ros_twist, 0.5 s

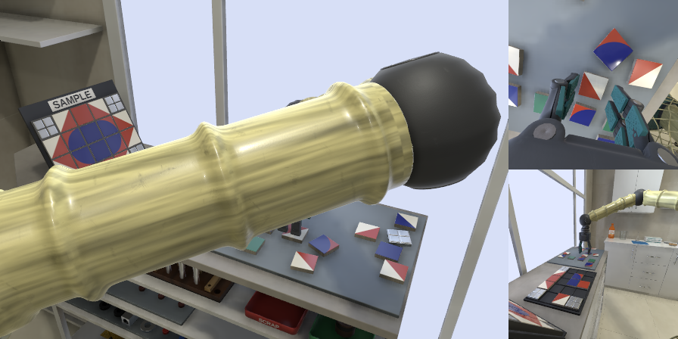R 701 -570 57, 0 0 -100, -96 27 0, 58. Camera -93 -598 630, 86 13 -50, 15 -99 1

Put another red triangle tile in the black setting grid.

twist: {linear: {x: -0.001, y: -0.006, z: -0.006}, angular: {x: 0.01, y: 0.00, z: 0.00}}
gripper: {position: 0.058}
